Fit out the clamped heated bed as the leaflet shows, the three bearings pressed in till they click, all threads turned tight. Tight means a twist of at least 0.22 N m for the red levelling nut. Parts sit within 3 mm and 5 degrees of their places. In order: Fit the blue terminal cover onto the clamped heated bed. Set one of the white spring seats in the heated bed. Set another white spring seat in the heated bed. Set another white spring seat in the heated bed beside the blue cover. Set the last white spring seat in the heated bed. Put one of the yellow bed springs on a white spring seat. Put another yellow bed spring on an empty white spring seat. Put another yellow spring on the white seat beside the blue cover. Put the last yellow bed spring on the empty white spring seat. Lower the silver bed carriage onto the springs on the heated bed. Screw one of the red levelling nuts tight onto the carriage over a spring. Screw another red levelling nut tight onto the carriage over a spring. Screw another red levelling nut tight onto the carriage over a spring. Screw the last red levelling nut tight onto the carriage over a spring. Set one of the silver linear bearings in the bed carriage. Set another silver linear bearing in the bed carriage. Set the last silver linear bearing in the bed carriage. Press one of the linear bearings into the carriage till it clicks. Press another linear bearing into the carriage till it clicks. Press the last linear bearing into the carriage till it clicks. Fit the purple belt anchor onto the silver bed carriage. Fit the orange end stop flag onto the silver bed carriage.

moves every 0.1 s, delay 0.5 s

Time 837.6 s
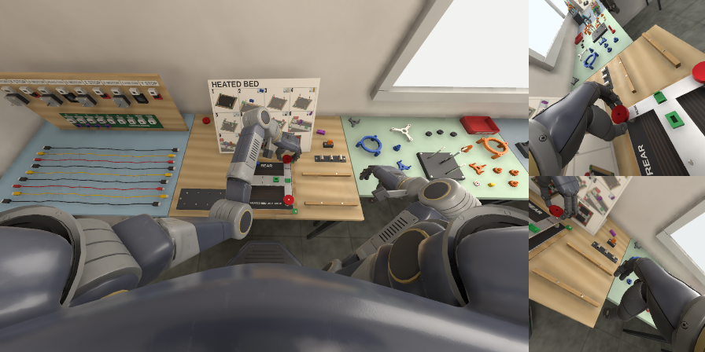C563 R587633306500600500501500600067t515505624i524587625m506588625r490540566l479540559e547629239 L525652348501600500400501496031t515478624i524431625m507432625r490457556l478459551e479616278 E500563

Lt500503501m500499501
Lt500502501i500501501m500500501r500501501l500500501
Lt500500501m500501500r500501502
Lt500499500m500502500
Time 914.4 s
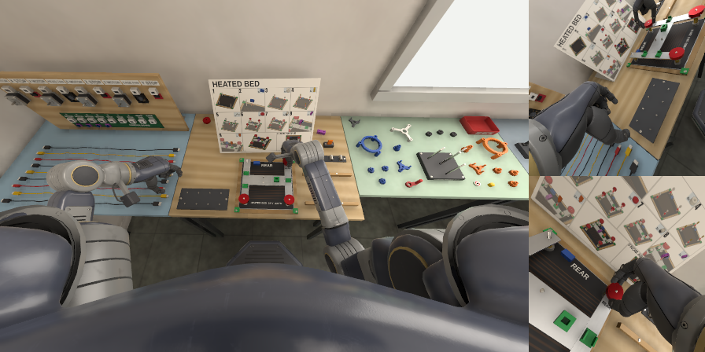C563 R526655348500600499494501600029t511524624i524567625m508570625r490543556l478541551e556630254 L424633314500600500441500419039t515491624i515417626m506456574r490460566l479461559e401607222 E500563

R505499500500505499500
R506499500500519500500
R506499499500532500500t515541481
R506499499500525500500
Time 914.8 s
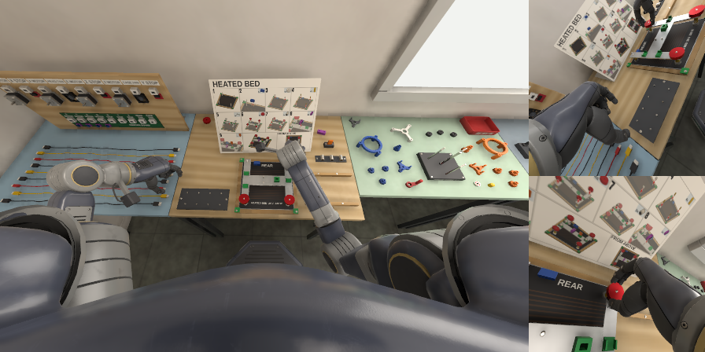C563 R526655348500600500530500595029t511524624i524566625m508570626r490543556l478541551e555629257 L424633314500600500441500419039t515491624i515417626m506456574r490460566l479461559e401607222 E500563

hold
hold
R506499498500520500500
R506499498500534500500
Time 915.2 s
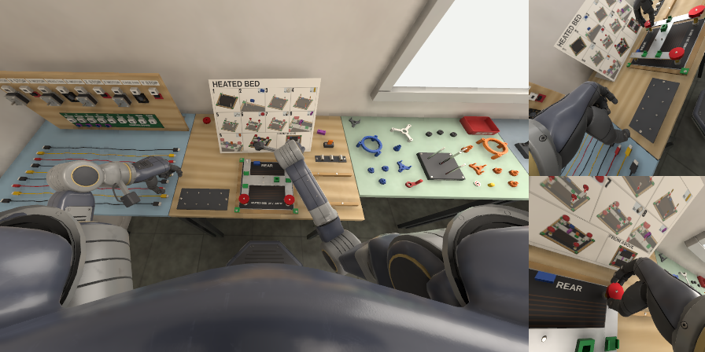C563 R526655348500600500539500592030t513524624i524566625m506570626r490543556l478541551e554629259 L424633314500600500441500419039t515491624i515417626m506456574r490460566l479461559e401607222 E500563

R506499497500526499500
R506499497499512499500
hold
hold
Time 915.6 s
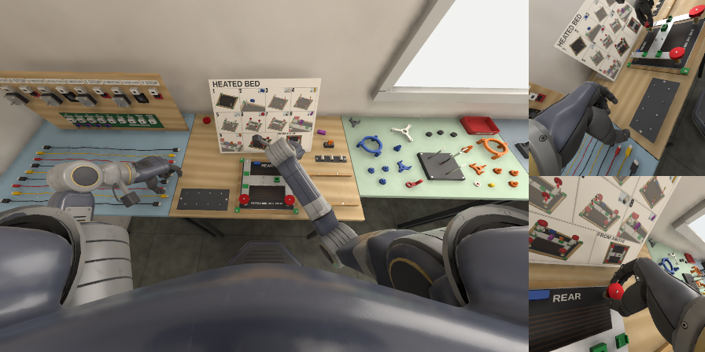C563 R526655348500600501556500583030t514524624i524566625m506571626r490543556l478541551e553628262 L424633314500600500441500419039t515491624i515417626m506456574r490460566l479461559e402607221 E500563

R507499494499516500500t496533485m500479491
R504499491499525500500t489513495i498486495m500481492
R498498492500517500500t490502502i499487496m500487495
Rt494500502i500487496m499490496
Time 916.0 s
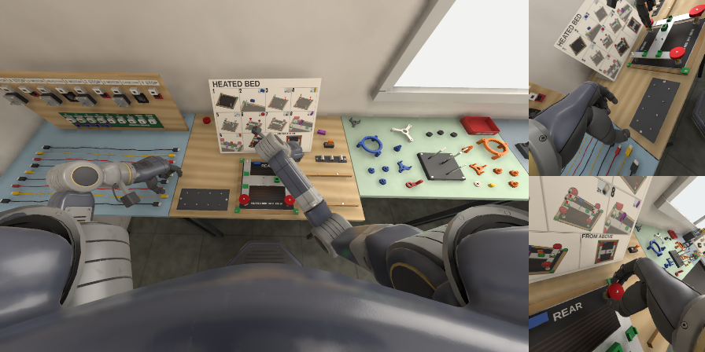C563 R526655348500600501577499563030t514524624i524566625m506571626r490543556l478541551e550626268 L424633313500600500441500419039t515491624i515417626m506456574r490460566l479461559e402607221 E500563

R495500496t493492505i500493498m500496498r500499502l500500501
R494501496t491475509i501505500m500507501r500498505l501499503
Rt491465510i501513501m500514502r500496507l501498507
R496502496t492462509i501513500m500514501r500498507
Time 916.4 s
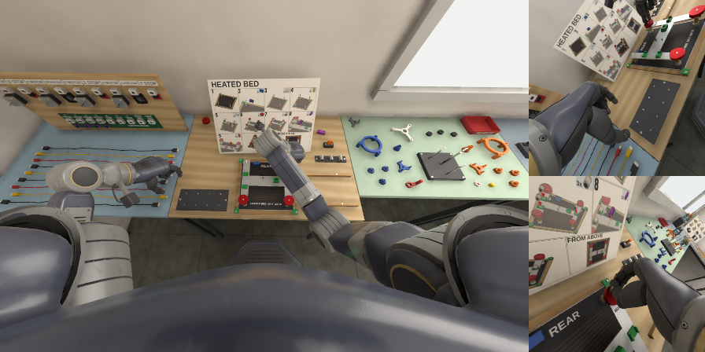C563 R528655348500600501589499546000t527556613i522561624m506560622r490543556l478541551e546625272 L423633313500600500441500419039t515491624i515417626m506456574r490460566l479461559e401607220 E500563

Rt494461507m500510501
Rt493457506i500503500m500503500r500501503l500500502
Rt493453505r500500502
Rt494452504l500500501
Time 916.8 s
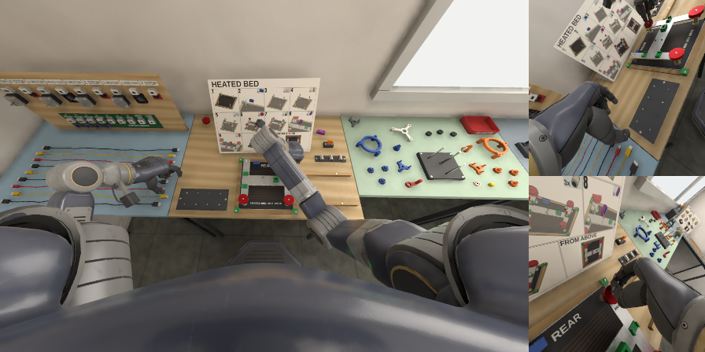C563 R527654348501600501591499541000t522554615i523564625m506563624r490542558l478541552e545624274 L423633313500600500441500419039t515491624i515417626m506456574r490460566l479461559e401607221 E500563

Rt494451503
R497509494498500500500t496465500 L499501498500500499500
R500502499t501508501 L502504497499500499500e506505499
Rt503522502 L506507494498499498500e511508497
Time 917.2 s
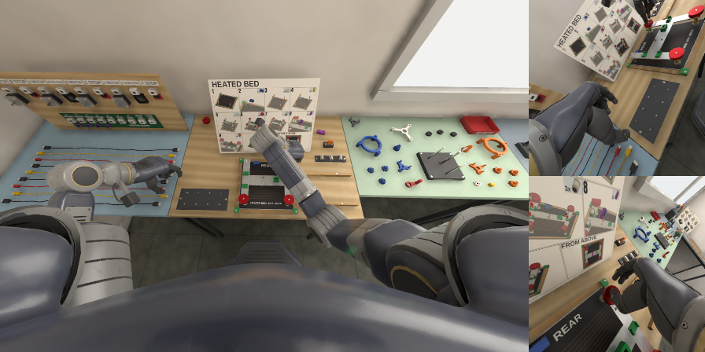C563 R527653349501600502591498541021t518541618i524576625m506577625r490540565l479539558e545624274 L423633314500600500441500419039t515491624i515417626m506456574r490460566l479461559e401607222 E500563

Rt503522501 L508511491498499497500e514509495
L510514488497500496500e519511493
L513517487497500494500e524513494
L518518488497500493500e528516495
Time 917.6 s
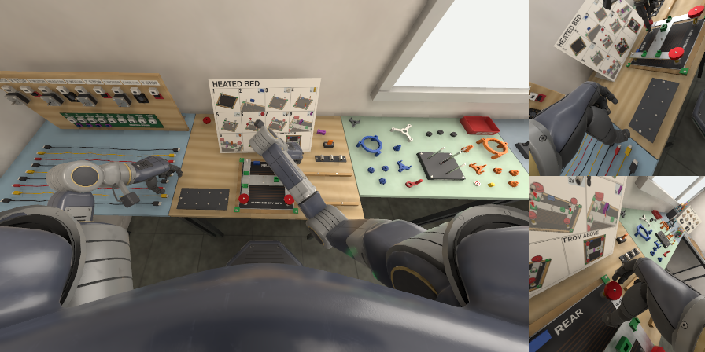C563 R527655348501600500591499541068t512493622i524576625m506576625r490540566l479539559e546624274 L424633314501600500441501419039t515491624i515417626m506456574r490460566l479461559e402607222 E500563

L522517491498501493500e532517498
L525515494499502492500e536518502
L528512498501503491500e539518506
L530507504503503491500e540518512
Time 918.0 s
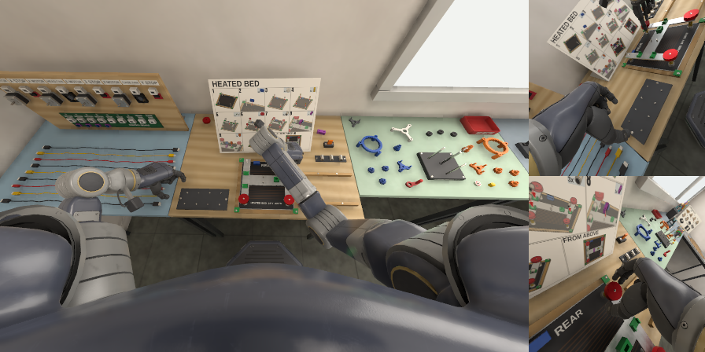C563 R526655347501600500591499541046t515516624i524576625m506576625r490540566l479539559e545624274 L426638310505600497442500419039t515491624i515417626m506456574r490460566l479461559e408611219 E500563

L529503509504504492500e540517518
L526501514504504494500e538515524
L520499518503502496500e534513529
L514498520502501498500e529510532
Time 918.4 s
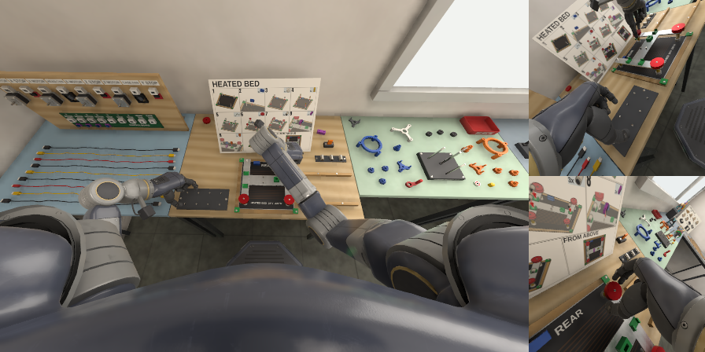C563 R526655348501600500591499541044t515517624i524576625m506576625r490540566l479539559e546624274 L436646306517598494441505419039t515491624i515417626m506456574r490460566l479461559e422619218 E500563

L507497522502502500500e523508535
L501496524e517506538
L495493525501501503500e511504539
L488490525502501506500e504501538
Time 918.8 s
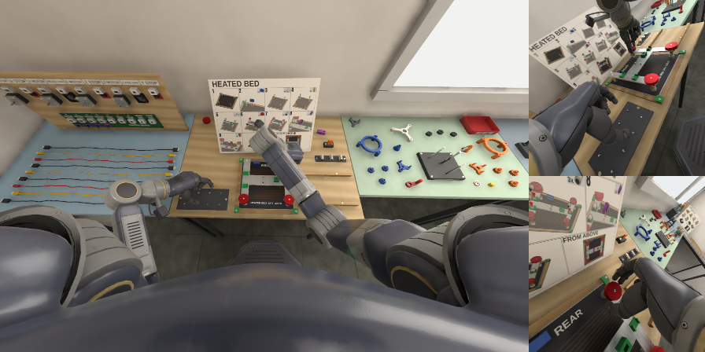C563 R526655348501600500591499541044t515517624i524576625m506576625r490540566l479539559e545624274 L449648310528596497438516423039t515491624i515417626m506456574r490460566l479461559e440626225 E500563

L483488523502501507500e498499536
L478488520501500508500e493498534
L475488517501500509500e490497531
L474487515500500509500e488496527
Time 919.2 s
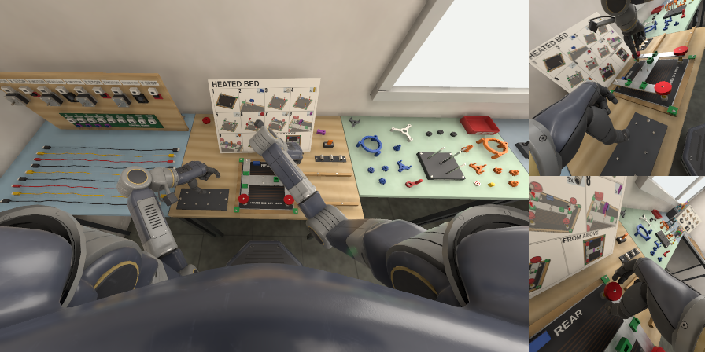C563 R526655347501600500591499541044t515517624i524576625m506576625r490540566l479539559e545624274 L452647320530595499437519425039t515491624i515417626m506456574r490460566l479461559e450629239 E500563

L474488511500499509500e486495523
L475489508500499508500e486495518
L478491506499499507500e487496515
L483492503499499506500e490496511
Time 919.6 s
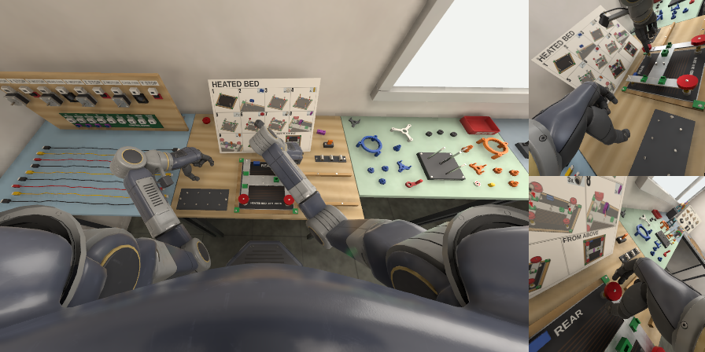C563 R526655347500600500591499541044t515517624i524576625m506576625r490540566l479539559e545624274 L445643331520598501434514426039t515491624i515417626m506456574r490460566l479461559e450629255 E500563

L488494501500499504500e493497507
L493497500500500503500
L498498500
L501499500500500500500
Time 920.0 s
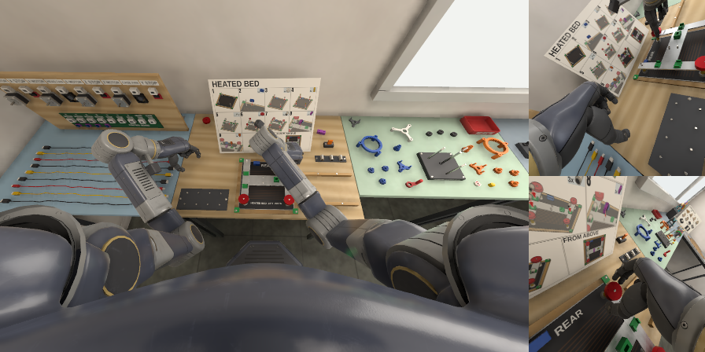C563 R526655347501600500591499541044t515517624i524576625m506576625r490540566l479539559e545624274 L433638337507600501433505426039t515491624i515417626m506456574r490460566l479461559e445628265 E500563

hold
hold
hold
hold
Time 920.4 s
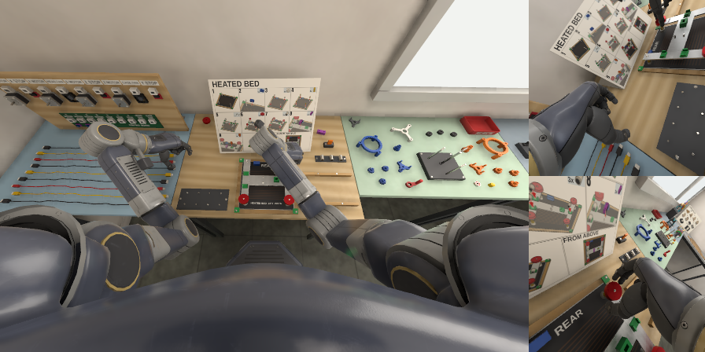C563 R526655347501600500591499541044t515517624i524576625m506576625r490540566l479539559e545624274 L426636338500600500434500425039t515491624i515417626m506456574r490460566l479461559e441626269 E500563

R500492499
R501485498500499500500
R507480495500495500500
R514479491500490500500
R520483486500486500500
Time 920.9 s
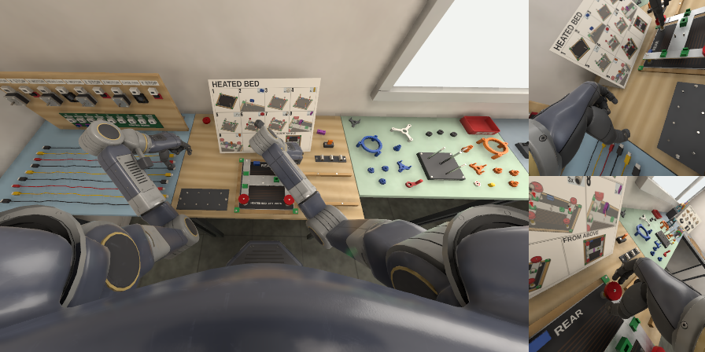C563 R526655347501600500591499541044t515517624i524576625m506576625r490540566l479539559e545624274 L426636338500600500434500425039t515491624i515417626m506456574r490460566l479461559e441626269 E500563

R526488482500483500500
R531491478500482500500
R534491476500483500500
R536492476500483500500
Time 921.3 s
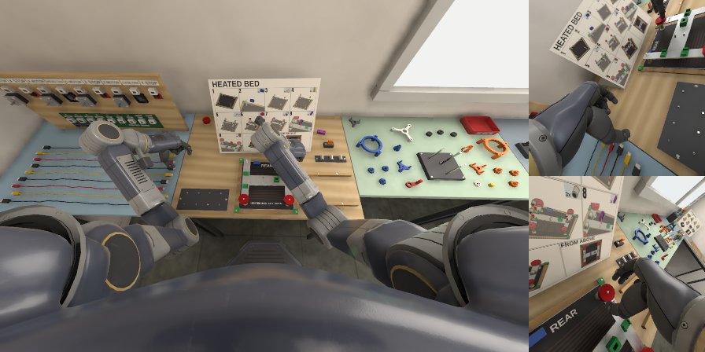C563 R528648346500600500589500546044t515517624i524576625m506576625r490540566l479539559e546624274 L426636338500600500434500425039t515491624i515417626m506456574r490460566l479461559e441626269 E500563

R536492476500482499500
R536492475500482499500
R536492475500482500500
R536492476500482500500
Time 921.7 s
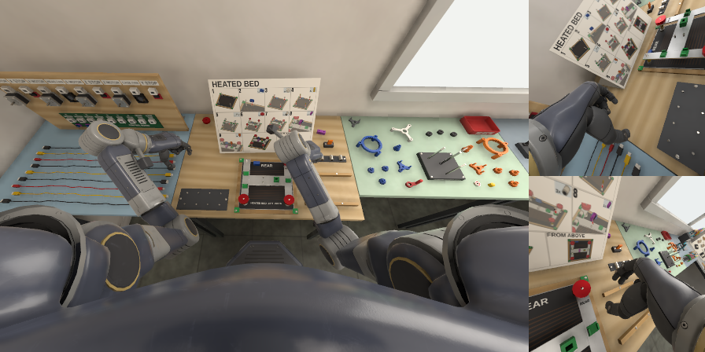C563 R540643338500600500574500567044t515517624i524576625m506576625r490540566l479539559e553628261 L426636338500600500434500425039t515491624i515417626m506456574r490460566l479461559e441626269 E500563

R536492476500482499500
R536492475500482499500
R536492475500482500500
R536493476500482500500
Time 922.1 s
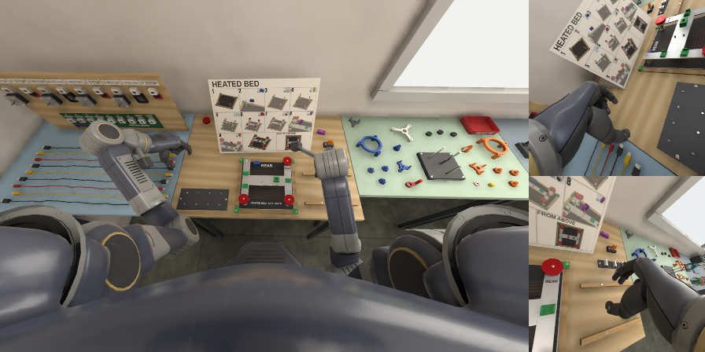C563 R555639327500600500553500585044t515517624i524576625m506576625r490540566l479539559e555630241 L426636339500600500434500425039t515491624i515417626m506456574r490460566l479461559e441626269 E500563

R534493477500482499500
R528494480500485499500
R521495485500489500500
R511497492500493500500
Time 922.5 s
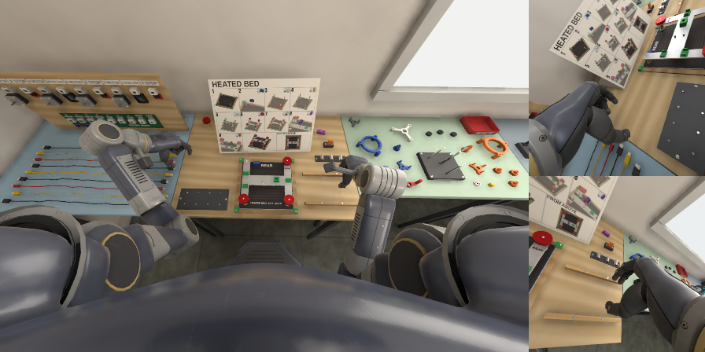C563 R571636317500600501529499596044t515517624i524576625m506576625r490540566l479539559e550628230 L426636339500600500434500425039t515491624i515417626m506456574r490460566l479461559e441626269 E500563

hold
hold
hold
R500499499
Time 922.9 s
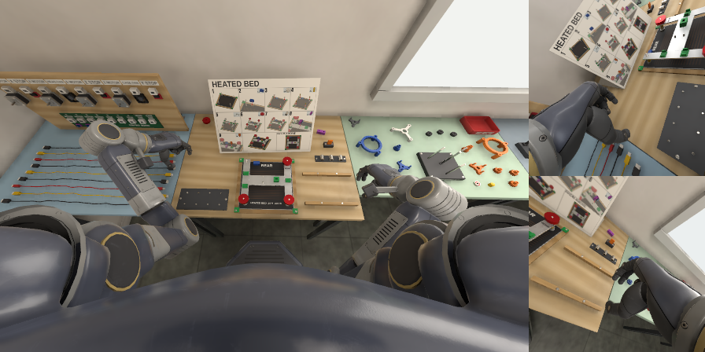C563 R585633307501600501506499600044t515517624i524576625m506576625r490540566l479539559e546629234 L426636339500600500434500425039t515491624i515417626m506456574r490460566l479461559e441626269 E500563

B501500500
B508500500
B521500499
B535500498
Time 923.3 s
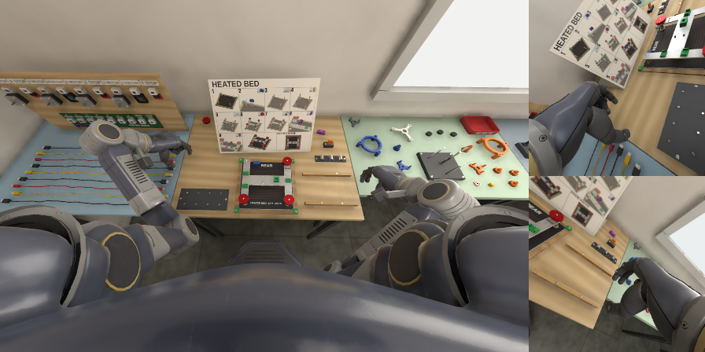C563 R587633306501600501501499600044t515517624i524576625m506576625r490540566l479539559e547629238 L426636339500600500434500425039t515491624i515417626m506456574r490460566l479461559e441626269 E500563

L500502505 B543500497
B545500497
B541500497
B531500498
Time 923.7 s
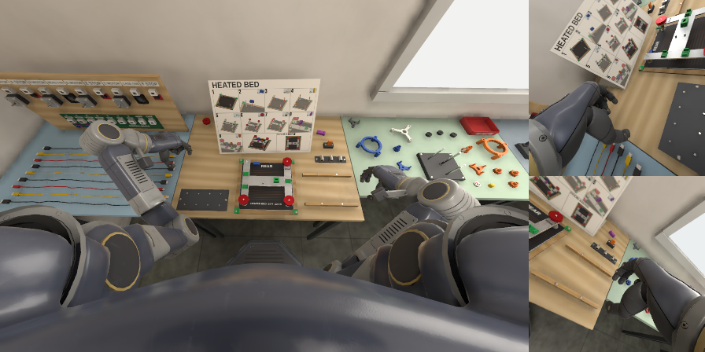C562 R587632307501600501501499600044t515517624i524576625m506576625r490540566l479539559e547629239 L426635339500600500434500425039t515491624i515417626m506456574r490460566l479461559e441626270 E500563

B517500499
hold
hold
R500499497500500500500
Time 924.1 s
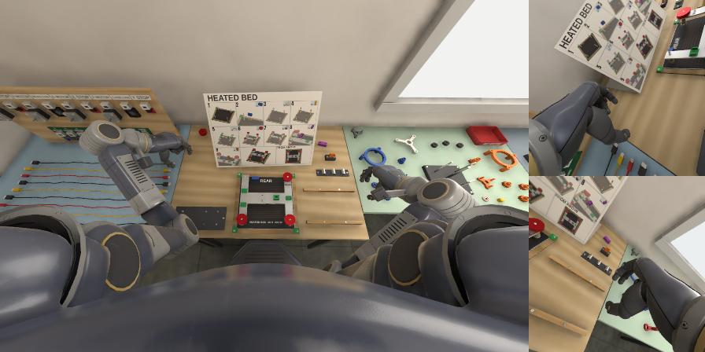C563 R587633306501600501501499600044t515517624i524576625m506576625r490540566l479539559e547629237 L426636339500600500434500425039t515491624i515417626m506456574r490460566l479461559e441626269 E500563

hold
hold
hold
R500500499
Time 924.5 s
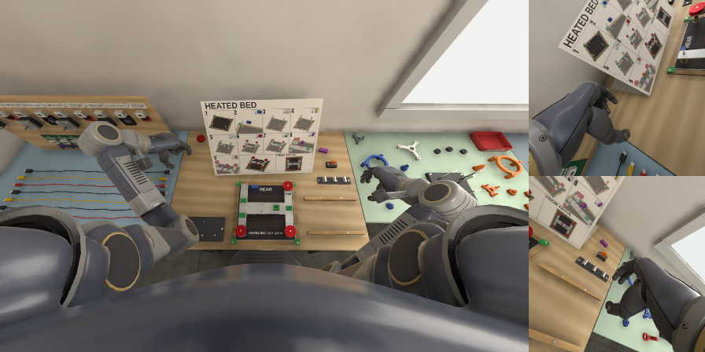C563 R586632305501600501501499600044t515517624i524576625m506576625r490540566l479539559e547629237 L426635337500600500434500425039t515491624i515417626m506456574r490460566l479461559e441626268 E500563

hold
hold
hold
Li500498500
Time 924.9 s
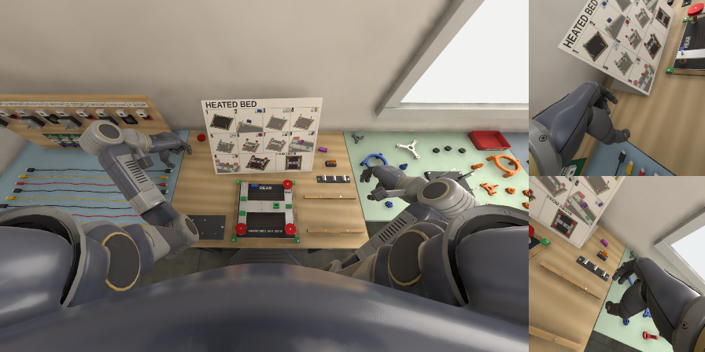C563 R586632306501600500501500600044t515517624i524576625m506576625r490540566l479539559e547629238 L426636339500600500434500425039t515491624i515417626m506456574r490460566l479461559e441626269 E500563

Lt500505501i502493501m499499512
Lt500513501i505487501m498489533
Lt500518500i506482499m499459547
Lt500516498i506487498m501446537
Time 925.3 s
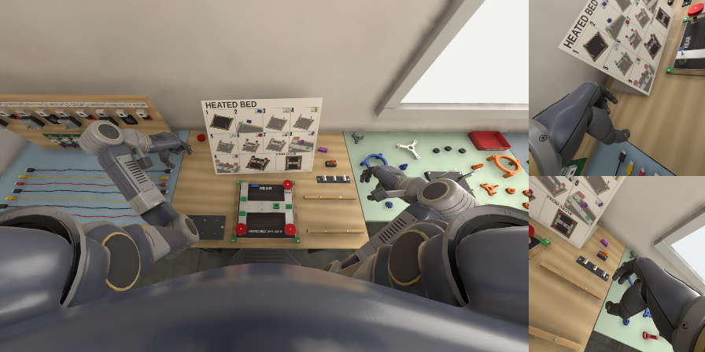C563 R586632306501600501501499600044t515517624i524576625m506576625r490540566l479539559e547629238 L426635339500600500434500425039t515491624i515417626m506456574r490460566l479461559e441626270 E500563

Li504492498m502452516
Lm502473501
hold
hold
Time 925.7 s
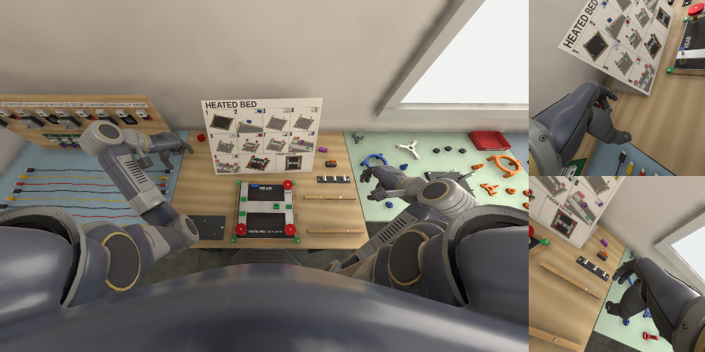C563 R586633306501600500501500600044t515517624i524576625m506576625r490540566l479539559e547629238 L426636339500600500434500425056t515500625i519406627m505452599r490460566l479461559e441626269 E500563

L500503508501500501500t500492501i500509501m500510500
L500507518503501503500t500488502i500512501m500513501
L501509522504501504500t500485501i500512500m500513500
L500509523504501504500t500488500i500510499m500512500
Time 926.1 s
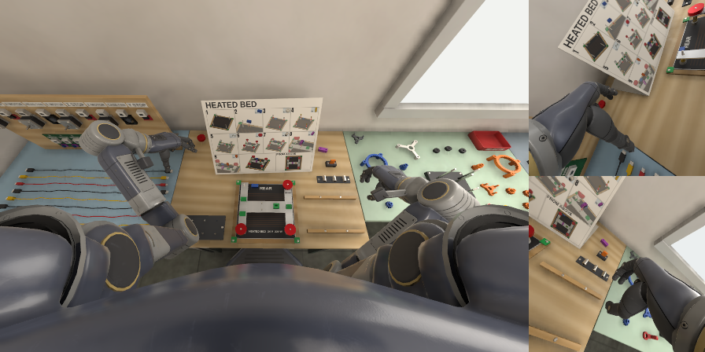C563 R586632306501600500501500600044t515517624i524576625m506576625r490540566l479539559e547629238 L426636339500600500434500425096t515512623i523395625m506396625r490460566l479461559e441626269 E500563

L500509523504501504500t500490500i500511500m500512500
L500509523504501504500t500498500i500501500m500501500
L500509523504501504500t501487499i500506500m500505499r500500499
L500509523504501504500t500498500i500504500m500504500r499500500
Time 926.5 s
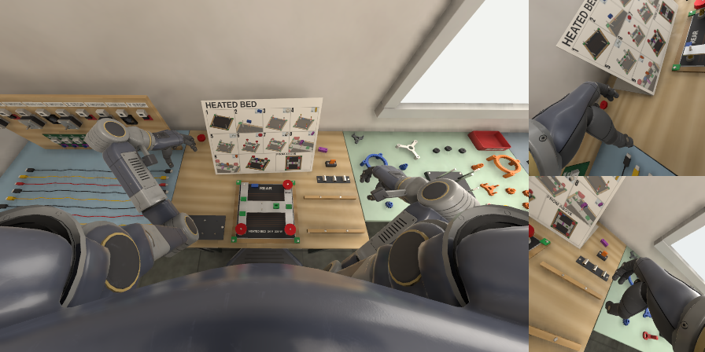C563 R586632306501600501501499600044t515517624i524576625m506576625r490540566l479539559e547629238 L426638344497600503433500426083t515503625i523406626m507405625r490460566l479461559e441626270 E500563

L501509523504501504500t500496500
L501509523504501503500t500487498i500507499m500507499r500500499l500499499
L500509523504501503500t499500500i500501500m500501500r500500501l500500501
L500509522504501504500t500503500m500499500r500500501l500500501
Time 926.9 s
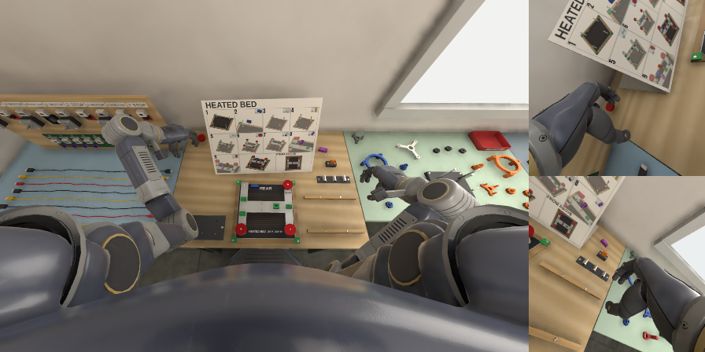C563 R586632306501600501501499600044t515517624i524576625m506576625r490540566l479539559e547629238 L426642355492599508432500427063t515493625i523414625m507414625r490460566l479461559e441625273 E500563

L500509522504501504500r500500501
L500509523504501504500
L500509523504501504500
L500510522504501504500
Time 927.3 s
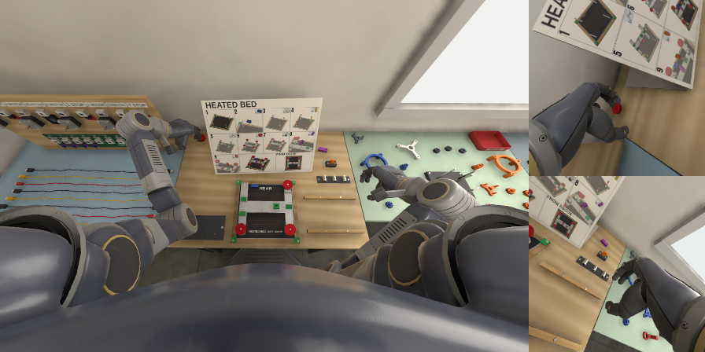C563 R586633306501600501501499600044t515517624i524576625m506576625r490540566l479539559e547629238 L426647366487598513431500428044t515481624i523422625m507422625r490460565l479461559e440623277 E500563

L500511522504501504500
L501512520504501504500
L501512513
L500510507
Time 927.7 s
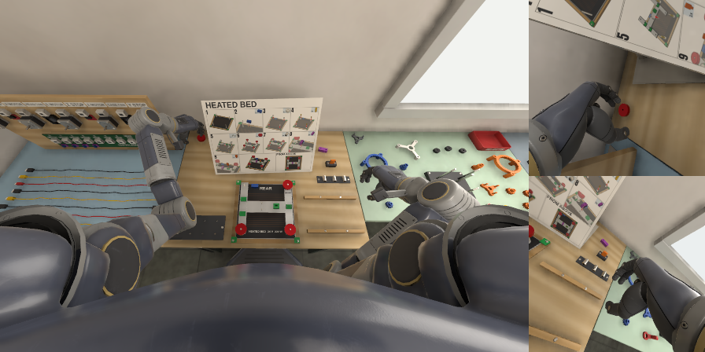C563 R586632306501600501501499600044t515517624i524576625m506576625r490540566l479539559e547629238 L426651377481596519429500429052t515487624i523420625m507420625r490460566l478461560e440621281 E500563

L500509502501500500500
L500507500
L500504498
hold
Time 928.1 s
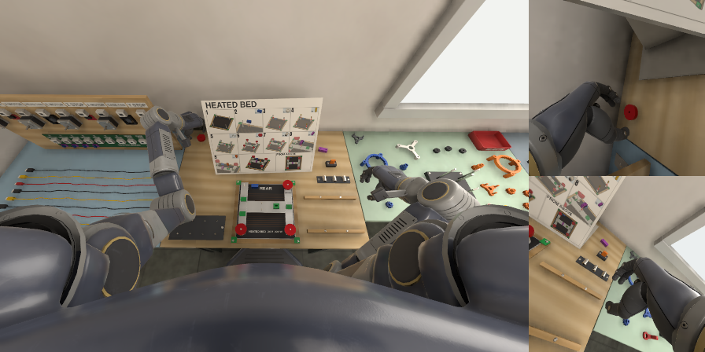C563 R586632306501600500501499600044t515517624i524576625m506576625r490540566l479539559e547629238 L426657386476594524428499430052t515487624i523420625m507420625r490460566l478461560e439619286 E500563

L500499499
hold
hold
hold
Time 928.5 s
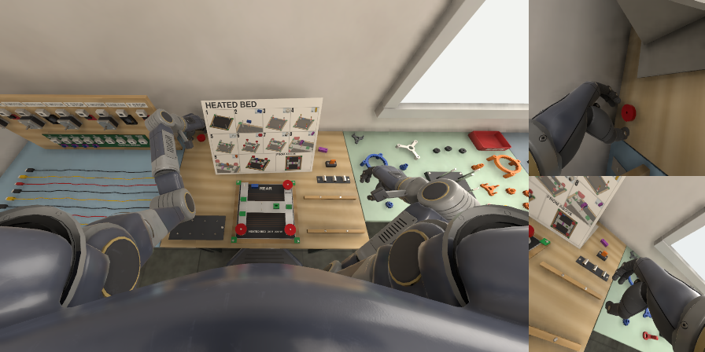C563 R586632306501600500501499600044t515517624i524576625m506576625r490540566l479539559e547629238 L426660388476594524428500430052t515487624i523420625m507420625r490460566l478461560e439618287 E500563

L502506501
L504513502
L504515501
L501512500
L500507499
hold
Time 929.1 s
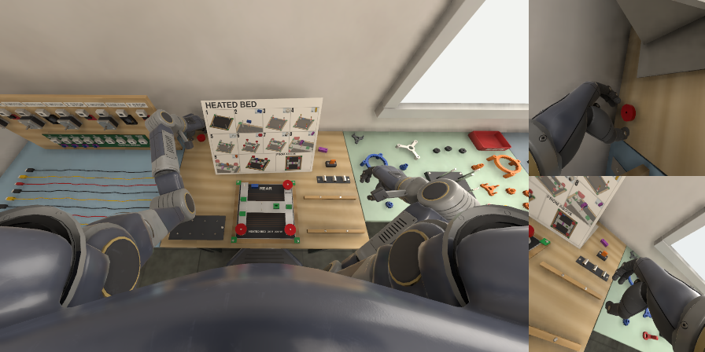C563 R586632306501600500501500600044t515517624i524576625m506576625r490540566l479539559e547629238 L426661388476594525429500430052t515487624i523420625m507420625r490460566l478461560e439618286 E500563

hold
Lt500495500i501504500m500504500
Lt500494500i501505500m500505500
Lt500494500
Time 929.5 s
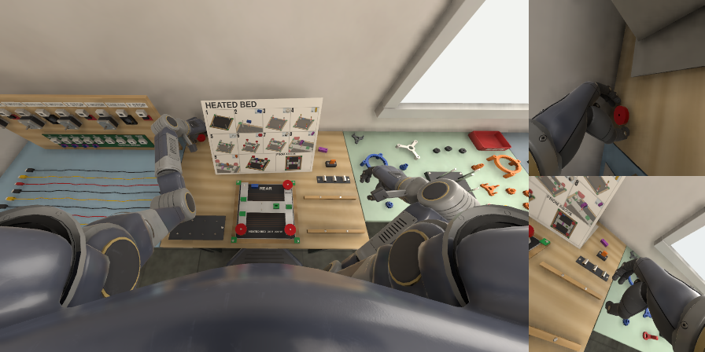C563 R586633306501600500501499600044t515517624i524576625m506576625r490540566l479539559e547629238 L427667389476594525428500430052t515487624i523420625m507420625r490460566l478461560e439618287 E500563

Lt500496500i500505500m500505500
Lt500496500i500505500m500504500
Lt500496500i500505500m500504500
Lt500496500i500505500m500504500
